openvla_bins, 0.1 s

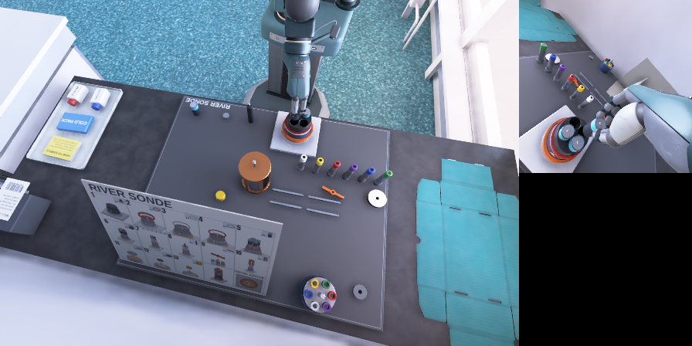R 100 -181 661, 2 36 93, -8 93 -36, 17, tips 15 28 124, 25 61 126, 6 60 125. Base. Camera 732, -2 -36 -93

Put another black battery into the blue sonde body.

128 129 130 128 128 128 7 128 128 128 128 128 128 128 128 128 128 128 128
